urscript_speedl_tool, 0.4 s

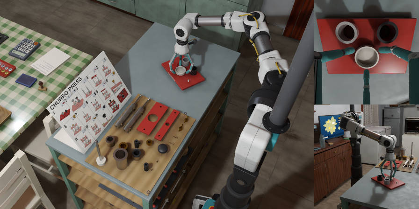R 129 1422 1377, 1 100 0, -1 0 -100, 65, tips 0 -39 199, 34 19 199, -34 19 200. Base. Camera 1461, 0 78 62, 100 0 0

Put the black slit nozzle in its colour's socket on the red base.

speedl(in_tool([-0.053, 0.132, -0.071, 0.00, 0.00, -0.22]), a=5)
rq_move(174)
set_thumb([0.000, 0.010, 0.000])
set_index([-0.016, -0.009, -0.001])
set_middle([0.016, -0.008, -0.001])
set_base([0.000, 0.000, 0.000])
